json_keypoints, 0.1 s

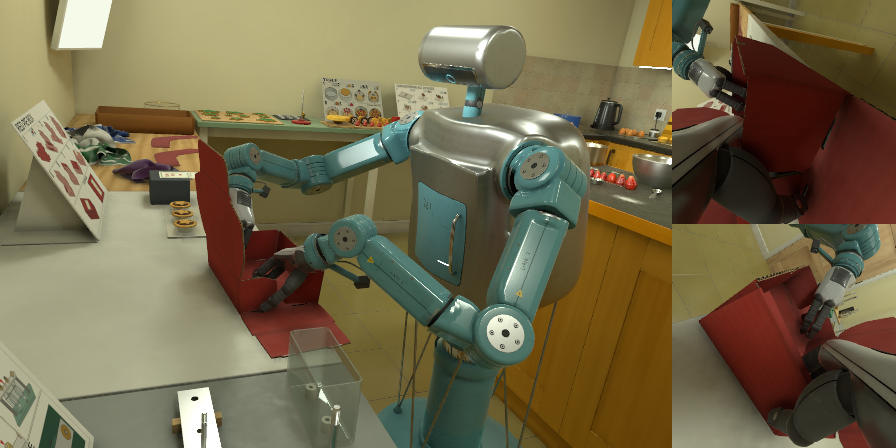R 604 -119 27, 39 7 -92, -11 99 3, 3, tips 13 40 122, 24 57 124, 3 58 126. L 576 98 18, 63 8 -77, -16 99 -3, 23, tips 15 -28 124, 19 -65 124, 4 -67 125. Base. Camera 785 922 458, -36 -88 -31, -93 35 10
{"right": {"points": [557.2, -127.0, 137.5, 604.8, -130.1, 26.8, 602.2, -107.5, 27.4], "thumb": [13.5, 39.5, 122.2], "index": [24.4, 57.1, 123.9], "middle": [2.8, 57.5, 125.7]}, "left": {"points": [500.5, 89.0, 110.3, 572.8, 119.5, 16.9, 579.7, 76.8, 18.4], "thumb": [15.2, -27.7, 123.9], "index": [19.3, -65.0, 124.2], "middle": [3.9, -66.8, 125.3]}, "base": [0.0, 0.0, 0.000]}

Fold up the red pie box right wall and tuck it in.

{"right": {"points": [559.6, -135.5, 133.9, 606.3, -139.0, 22.9, 604.0, -118.5, 23.3], "thumb": [19.4, 70.6, 105.5], "index": [19.8, 38.0, 114.4], "middle": [5.2, 40.1, 116.6]}, "left": {"points": [504.2, 89.7, 94.8, 573.7, 124.0, 0.6, 581.1, 80.5, 0.5], "thumb": [15.3, -27.5, 123.9], "index": [21.4, -66.2, 125.2], "middle": [3.9, -67.2, 125.3]}}
